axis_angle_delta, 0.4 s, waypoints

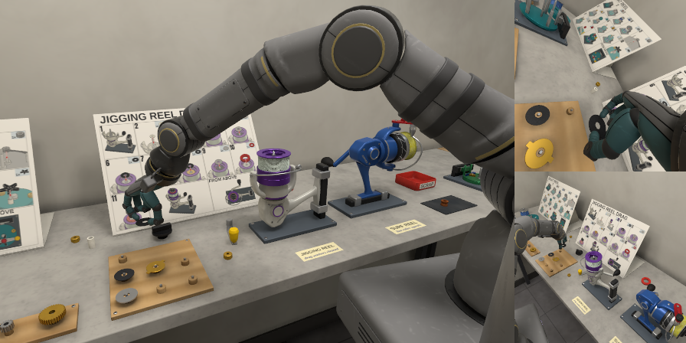R 418 486 82, 0 0 -100, 68 73 1, 17, tips 14 18 91, 15 58 92, 5 37 57. Base. Camera -198 400 390, 92 -22 -33, -23 -97 -1

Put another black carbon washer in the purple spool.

position: 2.2 -13.1 9.3; rotation: -0.06 0.03 -1.00 5.3; gripper: 1.4; thumb: 0.0 0.1 -0.1; index: 0.0 -0.3 -0.1; middle: 0.0 0.0 0.0
base: 0.0 0.0 0.0
